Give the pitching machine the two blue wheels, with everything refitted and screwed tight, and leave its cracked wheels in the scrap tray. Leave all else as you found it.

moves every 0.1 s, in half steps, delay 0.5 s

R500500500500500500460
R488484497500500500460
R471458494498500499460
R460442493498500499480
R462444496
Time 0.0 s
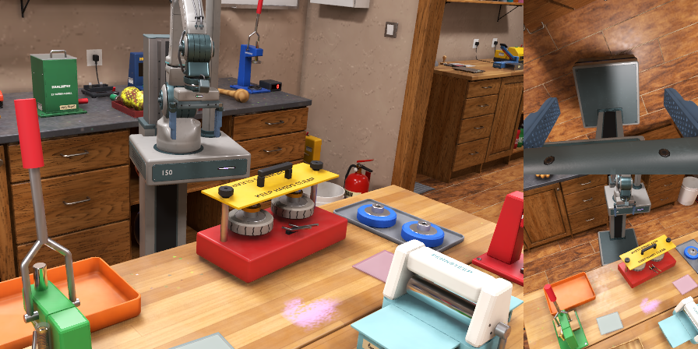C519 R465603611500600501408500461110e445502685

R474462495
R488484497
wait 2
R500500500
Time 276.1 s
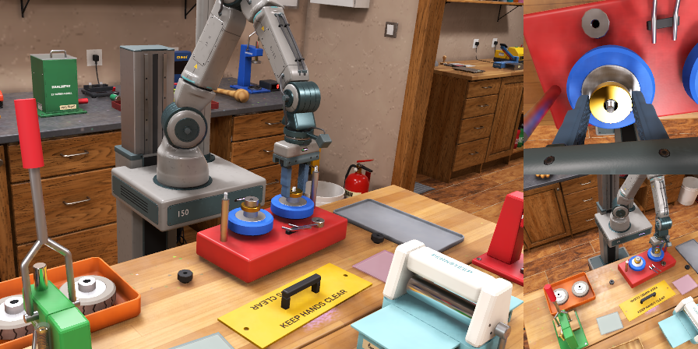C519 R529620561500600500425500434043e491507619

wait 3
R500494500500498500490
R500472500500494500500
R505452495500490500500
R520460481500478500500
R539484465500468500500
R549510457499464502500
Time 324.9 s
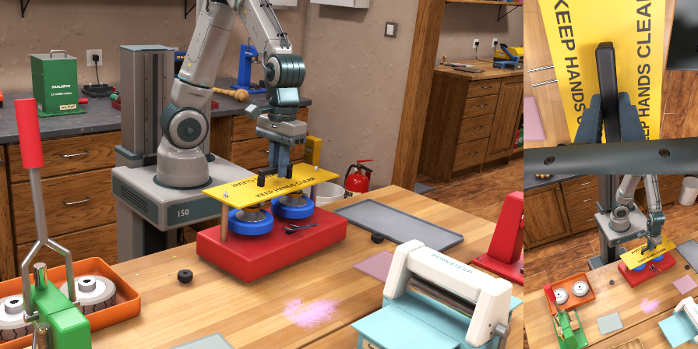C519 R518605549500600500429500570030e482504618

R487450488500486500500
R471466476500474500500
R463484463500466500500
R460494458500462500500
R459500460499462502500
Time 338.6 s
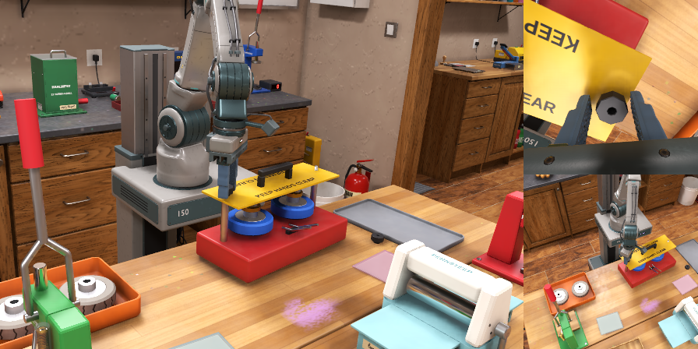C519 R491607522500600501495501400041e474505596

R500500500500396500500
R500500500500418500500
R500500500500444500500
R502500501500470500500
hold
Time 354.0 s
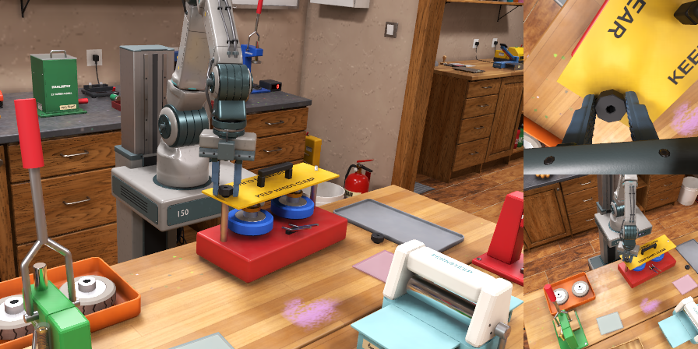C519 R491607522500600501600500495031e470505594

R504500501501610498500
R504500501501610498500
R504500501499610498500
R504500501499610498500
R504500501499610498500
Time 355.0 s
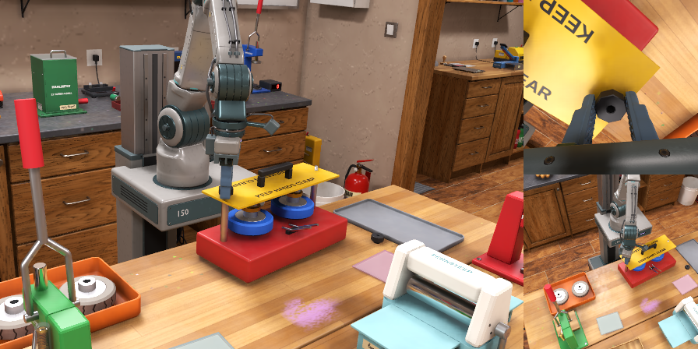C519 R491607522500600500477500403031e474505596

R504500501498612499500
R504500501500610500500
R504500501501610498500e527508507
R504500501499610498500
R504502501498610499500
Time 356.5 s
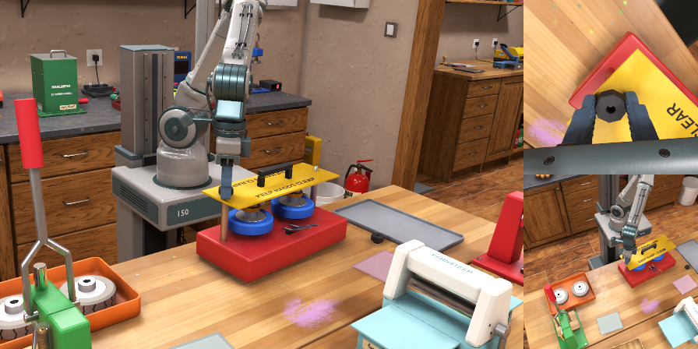C519 R491608521500600501516500599031e497511600

hold
hold
R498500499500492500500
R500500500500454500500
R500500500500414500500
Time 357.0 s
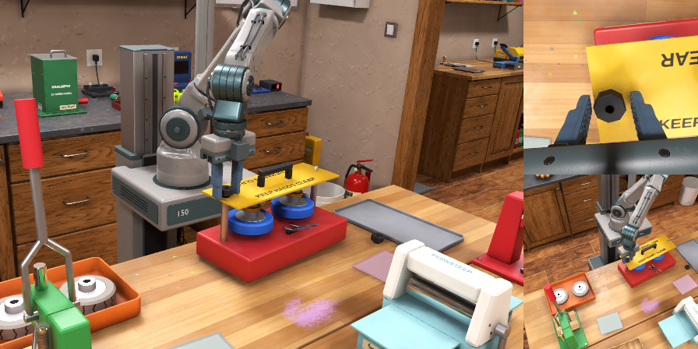C519 R491608522500600501573499568041e508517601

R498498499500396500500
R498498499500392500500
R500500500500392500500
R500500500500392500500
R501498498500392500500
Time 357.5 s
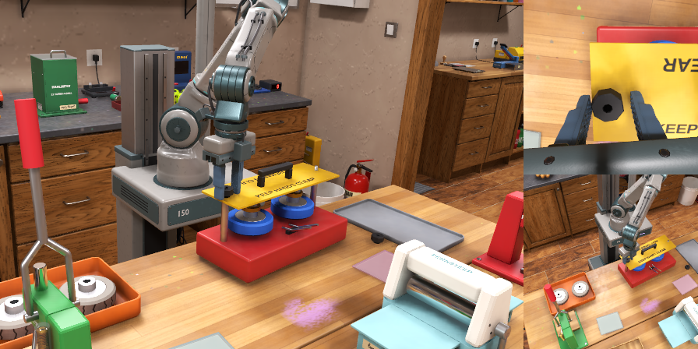C519 R491608522500600501547499588041e502514601

R500498500500392500500e466490495
R500500500500392500500
R500500500500392500500
R500498500500392500500
R500500500500392500500
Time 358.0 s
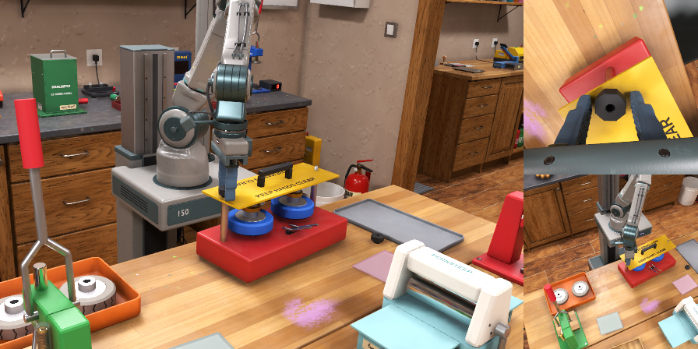C519 R491608522500600500449500586041e488508599

R500500500500392500500
R500500500500392500500
R500500500500392500500
R500500500499392502500
R500500500499392502500
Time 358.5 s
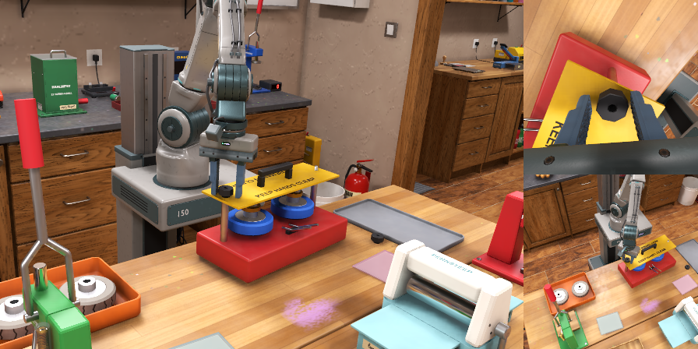C519 R491608522500600500400500502041e480506597

R500498500500392500500
R500498500500392500500e494500498
R500500500499392502500
R502500501499392502500
R498500499500392500500
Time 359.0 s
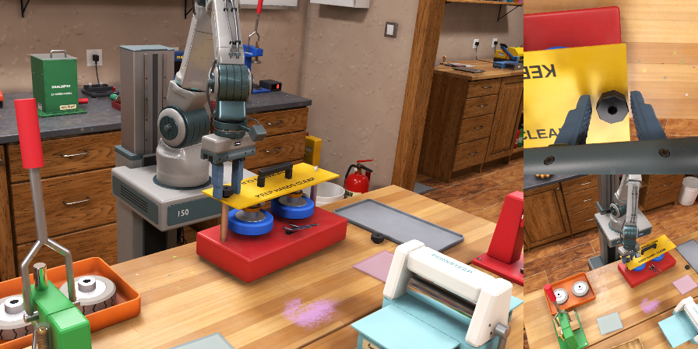C519 R491608522500600500446500416041e475505596

R498500499500392500500
R500500500500390500500
R502500501500390500500
R500500500499396502500
R500500500499418502500
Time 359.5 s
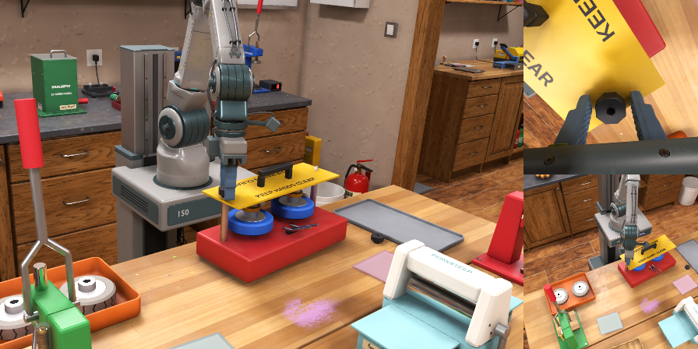C519 R491608522500600500544500410041e473505595

R500500500500444500500
R500500500500472500500
R498500499500492500500
hold
R500500500500500500460
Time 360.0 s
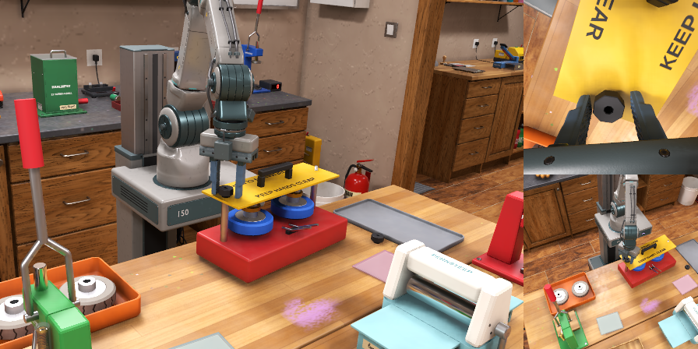C519 R491608522500600500599500483041e470505594

hold
hold
hold
hold
hold
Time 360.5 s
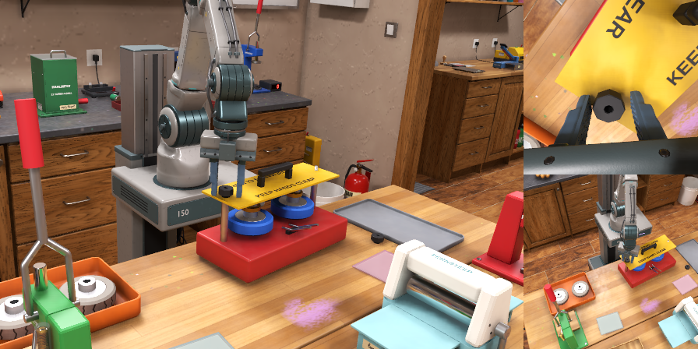C519 R491608522500600500600500496030e470505594

R504500499501542498500
R504500499501582498500
R504500499501596498500
R504500501499598498500e513500506
R504500501499600498500
R504500501499600498500
R504500499499598498500
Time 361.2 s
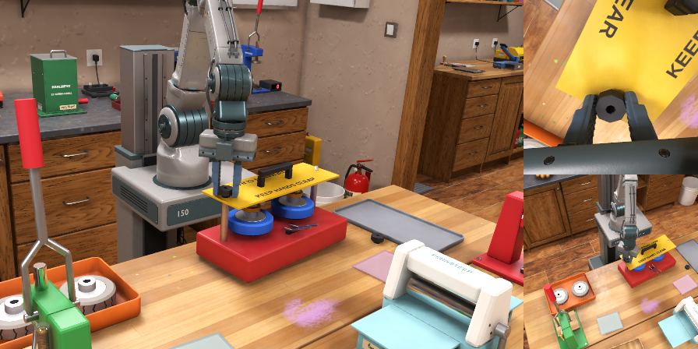C519 R491608522500600500594501467030e471505594

R504500499499598498500
R504500499499598498500
R504500501498598499500
R504500501498600499500
R504500501498600499500
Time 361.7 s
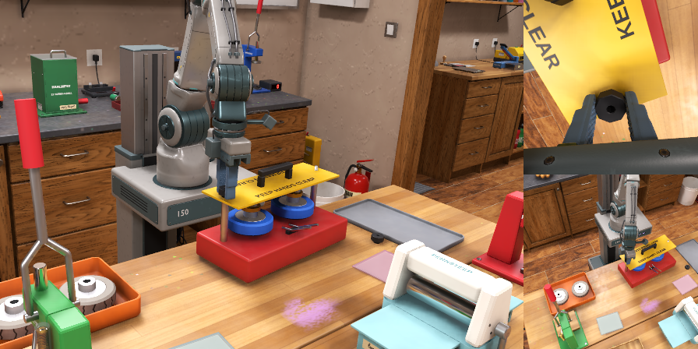C519 R491608522500600501532501405030e474505595

R504500501498598499500
R504500501498598499500e516502509
R504500501498598499500
R504500501498598499500
R504500501498594499500
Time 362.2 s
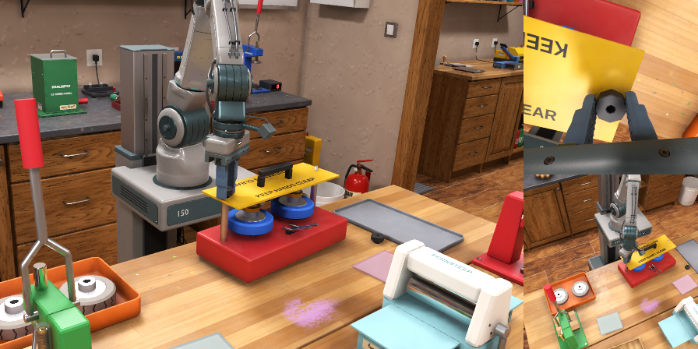C519 R491608522500600501444501417030e476505596

R504500501498586499500
R504500501498574499500
R504500501498566499500
R504500501500562500500
R504500501500560500500e521504506
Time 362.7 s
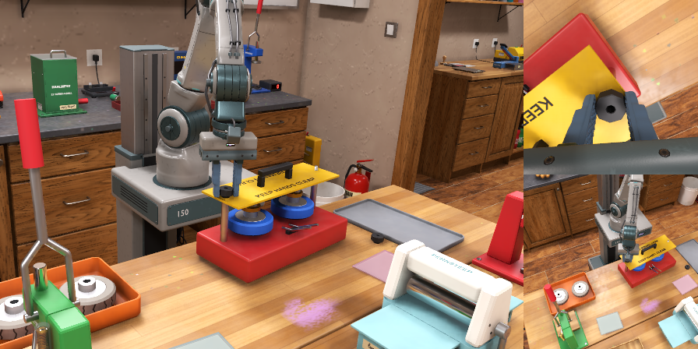C519 R491608521500600501400500493030e480506597

R504500501500560500500
R504500501500562500500
R504500501500562500500
R504500501500560500500
R504500501500560500500
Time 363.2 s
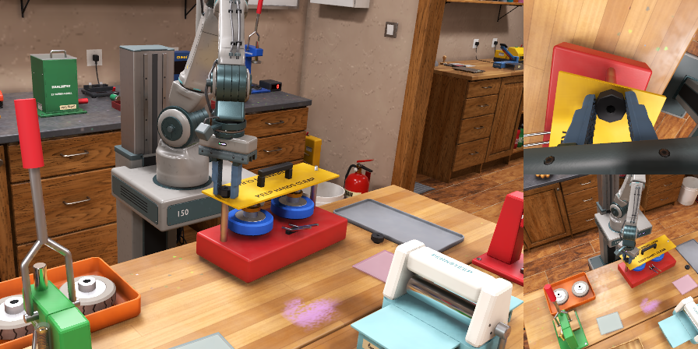C519 R491608521500600501415500552030e483507598

R504500501500560500500
R504500501500560500500
R504500501500562500500e531510507
R504500501500562500500
R504500501500560500500
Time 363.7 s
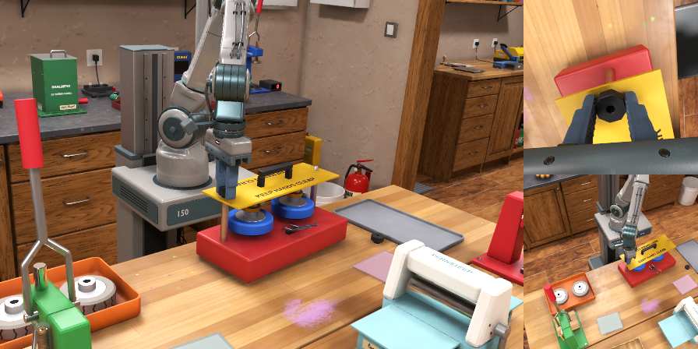C519 R491608521500600500456500590030e488508599

R504500501500560500500
R504500501500560500500
R504500501500546500500
R500500500500488500500
hold
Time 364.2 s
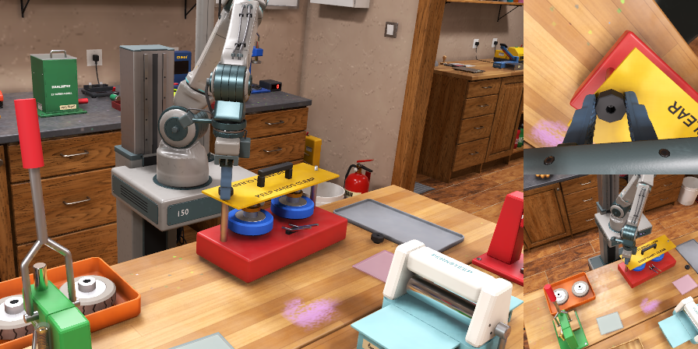C519 R491608521500600500510500599030e495511600

hold
hold
hold
R502500501500512500500
R502500501500526500500
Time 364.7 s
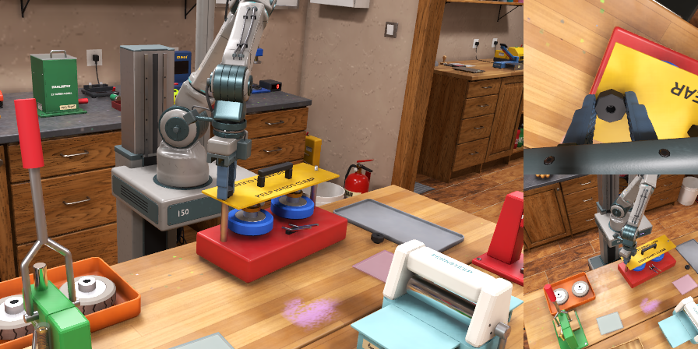C519 R491608521500600500527500596030e497512600

R502500501500532500500
R502500501500530500516
R500500500500520500500
R500500500
hold
R500496500
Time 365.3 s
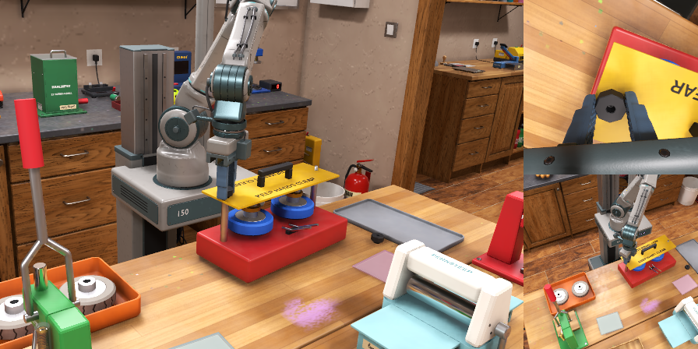C519 R491608521500600500539500592030e499513600

R500474500500496500500
R501448502500490500500
R509438505498480499503
R522442510500468500500
R539456517500464500500
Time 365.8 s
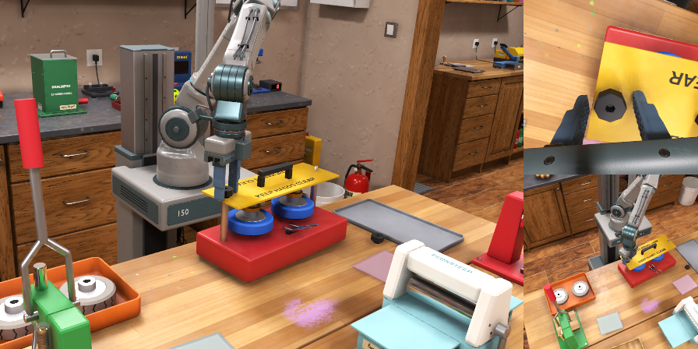C519 R491608521500600500547500588046e501513601

R552472523500464500500
R559490527500462500500
R561504527500462500500
R562512525500464500500
R561514527502464501500
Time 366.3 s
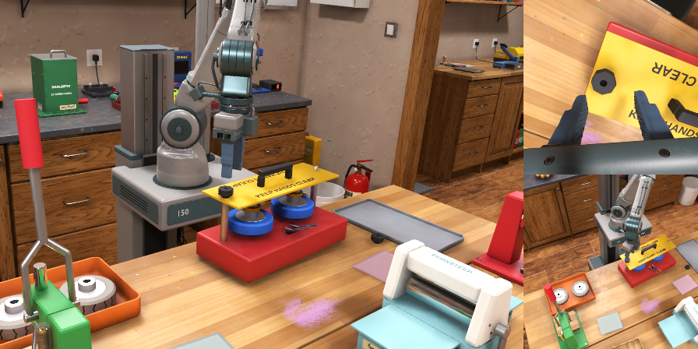C519 R496594524500600500526500597049e492508607

R561516527502462501500
R562516525500462500500
R562516525501464498500e516506511
R561516527501464498500
R561516527500462500500
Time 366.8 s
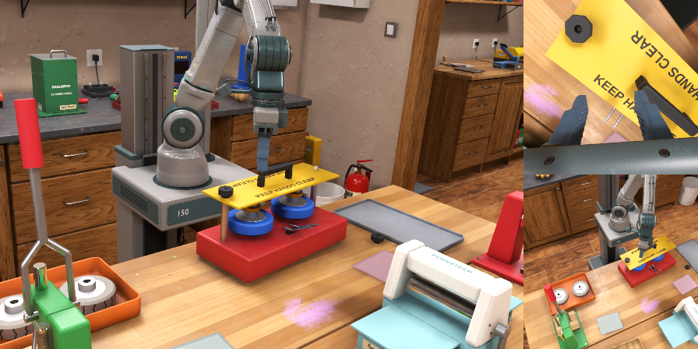C519 R512594531500600500491500600049e491507611

R561514527500462500500
R561514527500464500500
R561516527501464498500
R561516527501464498500
R560514525500464500500
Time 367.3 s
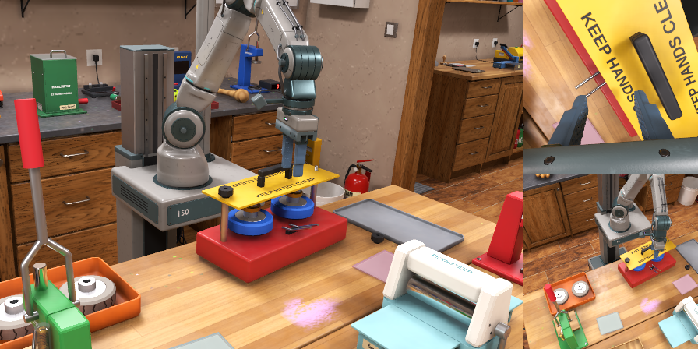C519 R528599538500600500457500590049e495509613

R559514527500462500500
R559516527500462500500
R559516527500464500500
R562516525501464498500
R561514527501464498500
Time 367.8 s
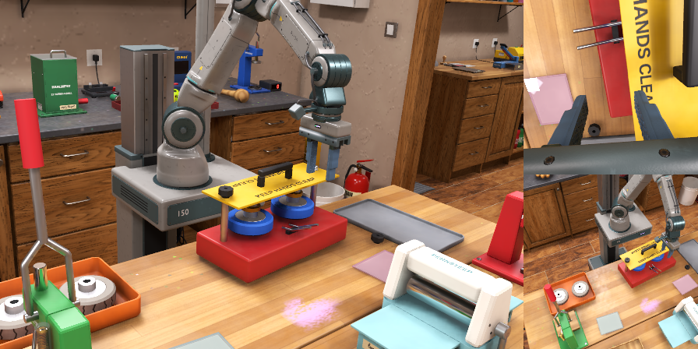C519 R545603546500600500429500570049e501512614

R559516527500464500500
R559518527500462500500e534522505
R560520525500462500500
R556526524500464500500
R550536522501464498500
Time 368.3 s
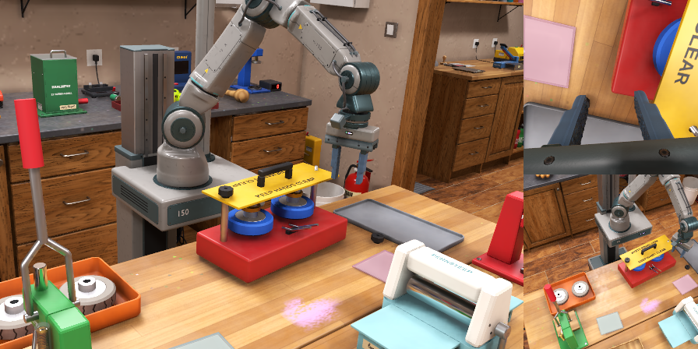C519 R561607553500600500409500541049e508516614

R543546518501464498500
R535552516500464500500
R526560511500464500500
R519564507501462498500
R509564505501462498500
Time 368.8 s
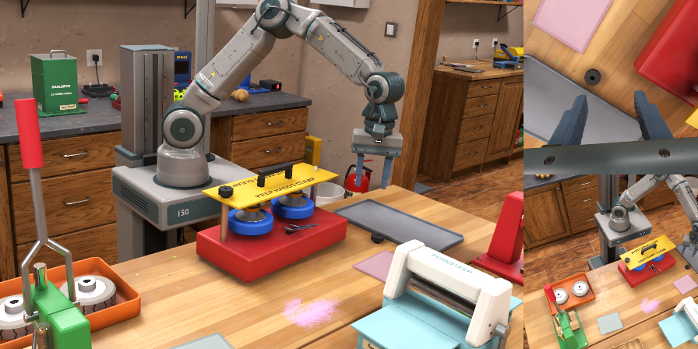C519 R577614560500600500400500507049e517522615

R504562501500466500500
R502552501500472500500
R500538500501480498500
R498520501499488498500
hold
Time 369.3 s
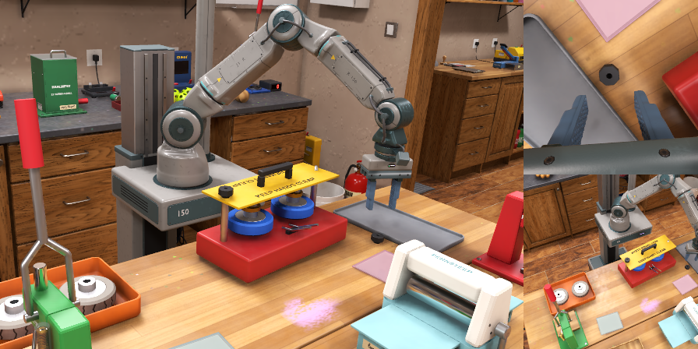C519 R583630563500600500404500472049e524529611

R500500500500500500500
hold
R501500498500502500500
R501508498500510500500
R501518496499520502500
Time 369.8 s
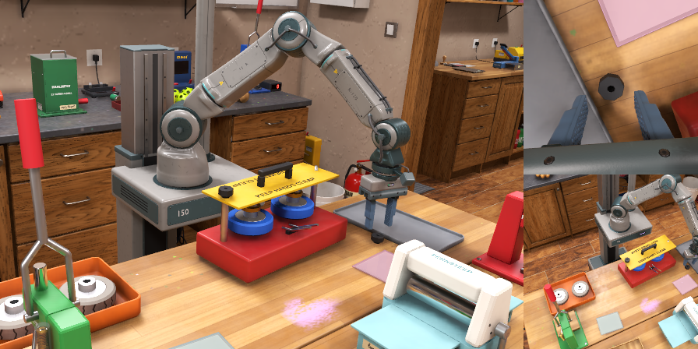C519 R583639563501600500410500456049e526531609

R501526496499528502500
R501530498500530500500
R498532499501522498500
R500528500500512500500e513516504
R500518500e511512505
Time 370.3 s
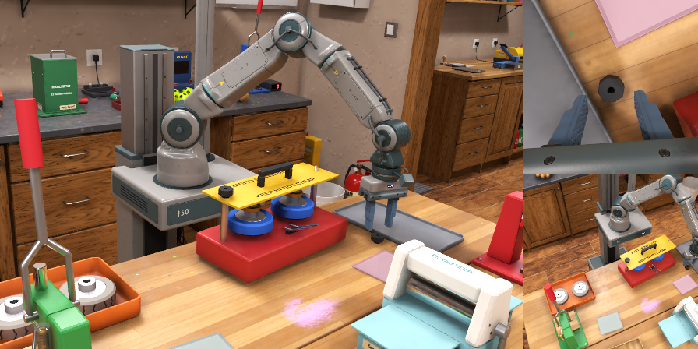C519 R583641563500600500407500464049e527533609

R501518498499502502460e508510502
R501518498499500502460e506510502
R498518499499500504467
hold
R498510499
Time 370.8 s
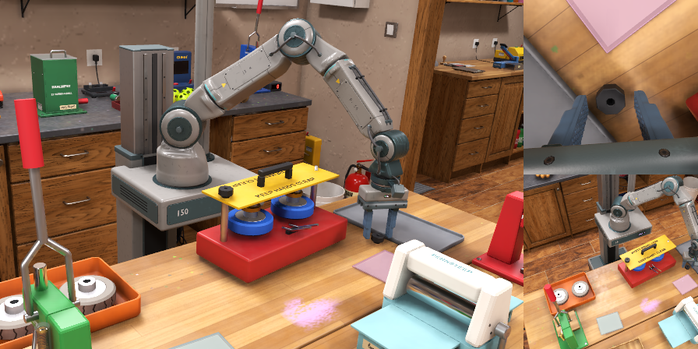C519 R583646563501600500402501480048e530536610

R498496499
R498484499
R498474501
R498478501
hold
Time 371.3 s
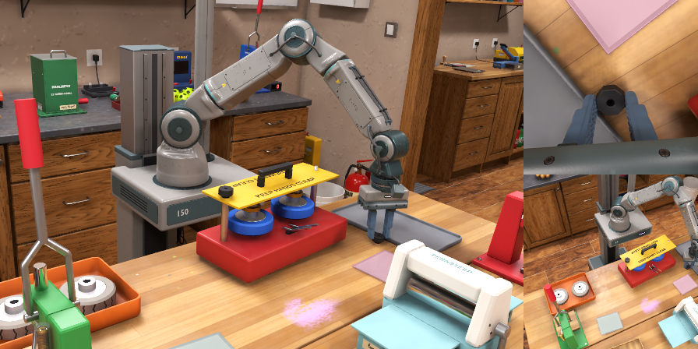C519 R584646562501600500402501480030e530536610

hold
hold
hold
R501490498500490500500
R501480498502480501500
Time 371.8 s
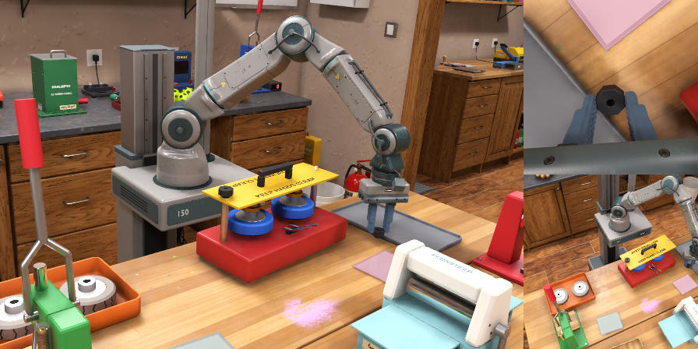C519 R583642563500600500402500480030e529534611

R498470499502472501500
R498466501500466500500
R498464501500464500500
R496464501500464500500
R494464500500464500500
R491464502500464500500
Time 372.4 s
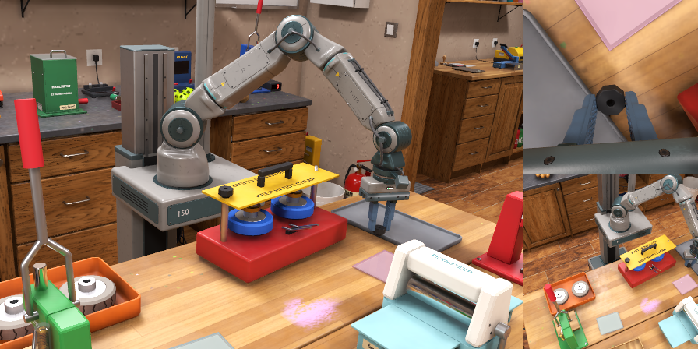C519 R583639562500600500404500471030e527532610

R491464504500462500500
R489466503500462500500
R487466503500464500500
R486466505500464500500
R484468506500464500500
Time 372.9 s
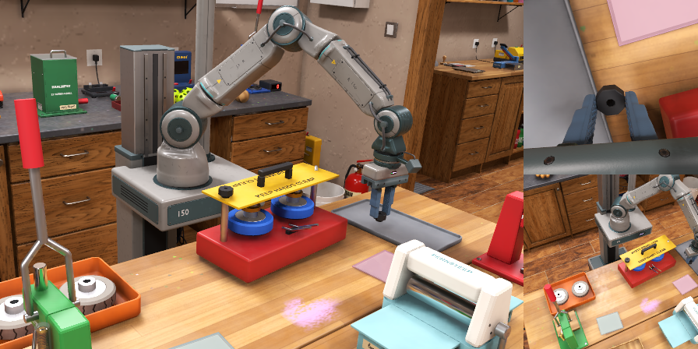C519 R582629563500600500420500440030e521526608

R482470505500464500500
R478470504500464500500e474480505
R478472506500464500500
R477474508499464502500
R473476507499464502500
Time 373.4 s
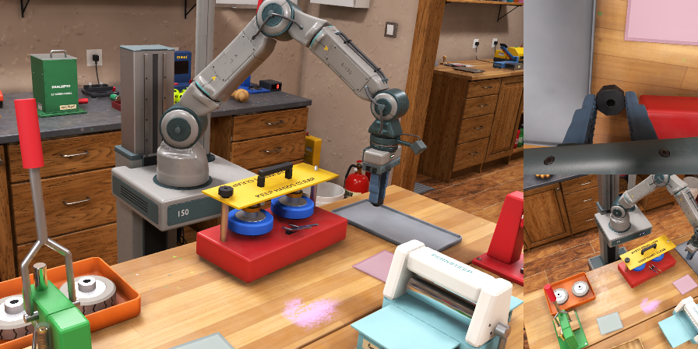C519 R579620564500600500446500416030e513520607

R473476507500464500500
R473476507500464500500
R473478509500464500500
R471480509500462500500
R471480509500462500500
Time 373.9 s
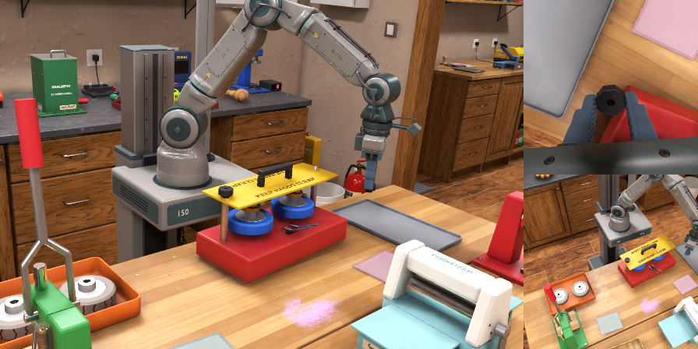C519 R573612565500600500477500403030e505515607

R471480509500464500500
R473480509499464502500
R471478509499464502500
R471478509500464500500
R471480509500464500500
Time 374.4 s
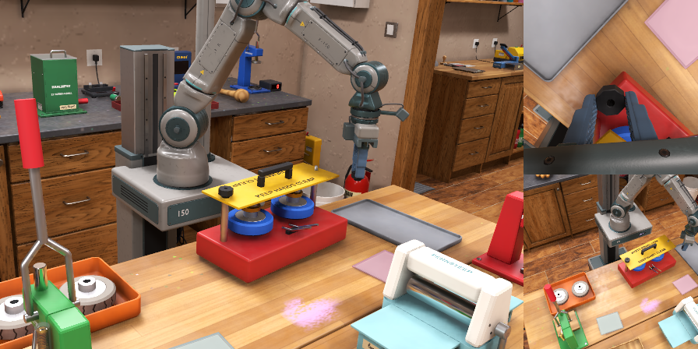C519 R565606568500600500513500401030e496510608

R471480509500464500500
R471480509500464500500
R471478509500464500500
R471478509499464502500
R473480509499464502500
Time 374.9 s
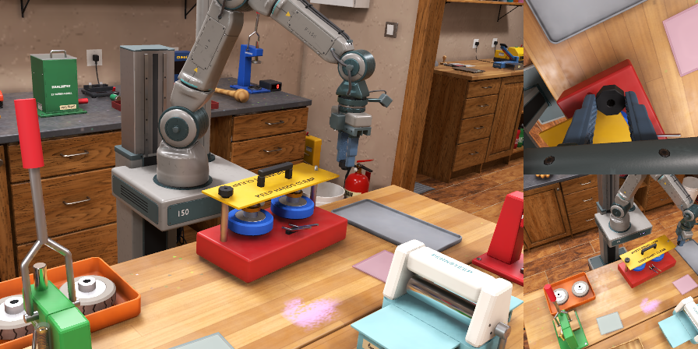C519 R557601570500600500546500411030e486506609

R473480509500464500500
R471480509500464500500
R473480507500466500500
R479486507500474500500
R486490505500482500500
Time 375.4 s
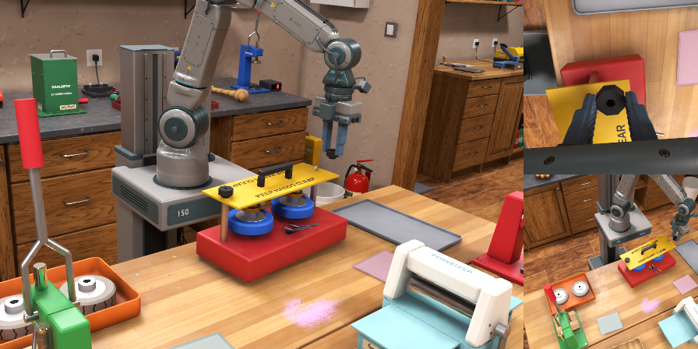C519 R550595572500600500573500432030e477503610

R491494502500490500500
hold
R501500498
hold
hold
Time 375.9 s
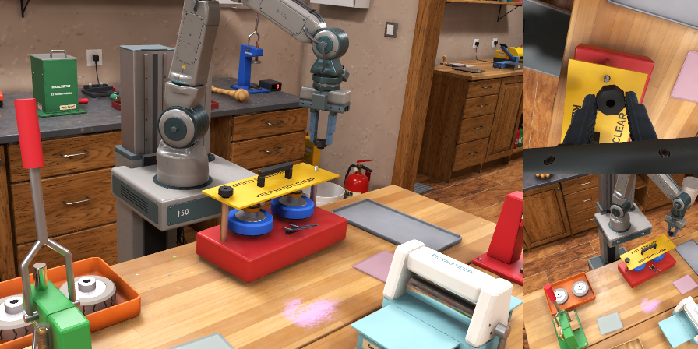C519 R543591574500600500590500456030e469502612

hold
R499528502
R499554502
R500558500
R500546500
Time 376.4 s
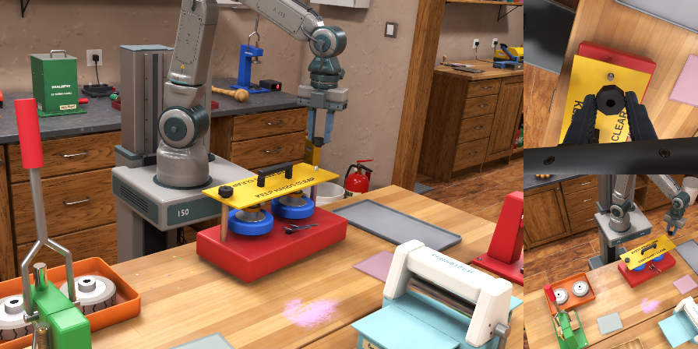C519 R542590574500600500591500459030e469501612

R500532500
R500520500
R500510500
hold
hold
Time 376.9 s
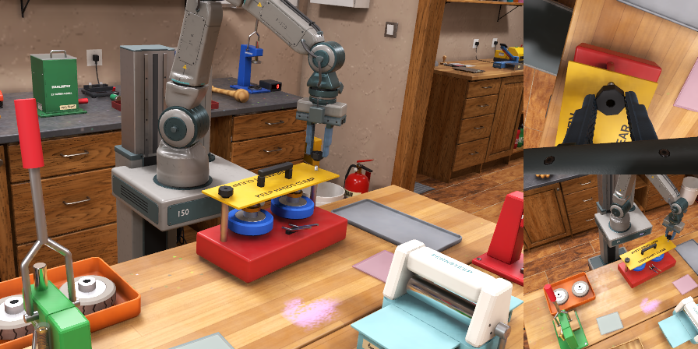C519 R542601574500600500591500458030e473502611

R498500499500542500500
R498500499500584500500
R500500500500600500500
R500500500502600501500
R500500500500600500500
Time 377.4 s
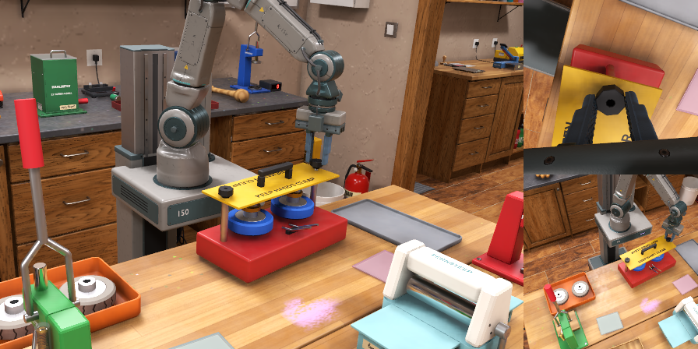C519 R542604575500600500591500459030e475503610

R500500500500602500500
R501500498501602498500
R501500498501600498500
R501500498501600498500
R501500498500602500500
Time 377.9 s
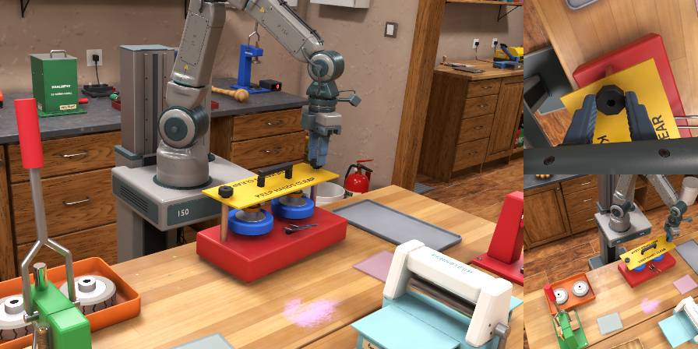C519 R542604575500600500527500404030e475503611

R501500498500602500500
R501500496501600498500e506500508
R501500496501600498500
R499500496501602498500
R499500496501602498500
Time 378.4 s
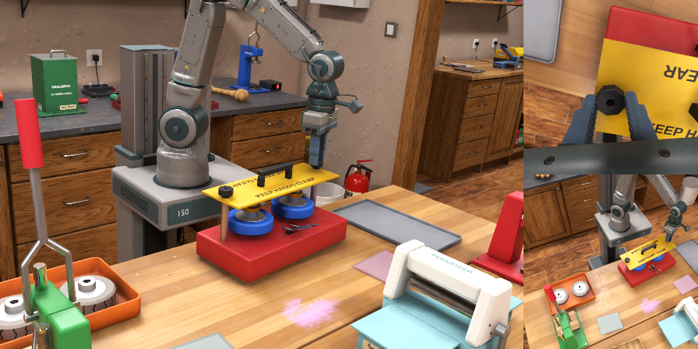C519 R542604575500600500437500423030e475503611

R499500496501600498500
R499500496501600498500
R499500496498602499500
R499500496498602499500
R499500496500602500500
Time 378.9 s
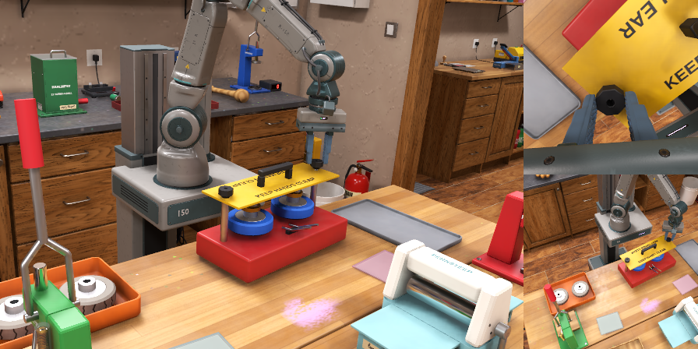C519 R543604575500600500400500506030e476503613

R499500496500600500500
R497500497498596499500
R497500497498578499500
R497500497500556500511
R497500497500530500500
